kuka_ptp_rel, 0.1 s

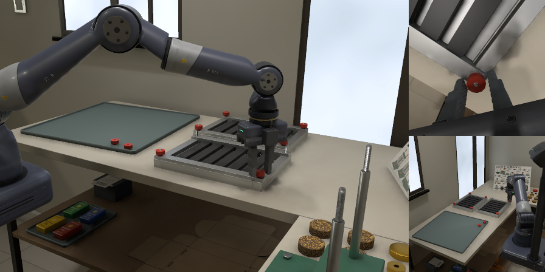R joints 59 66 37 0 77 -111, 395 -549 50, 0 0 -100, 80 -60 0, 32. Torso joints 511. Base. Camera -505 -889 445, 83 46 -31, 49 -87 1

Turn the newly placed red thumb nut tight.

PTP_REL {A1 -0.04, A2 0.01, A3 -0.06, A4 -0.11, A5 0.07, A6 9.42}
GRIP(19.6)
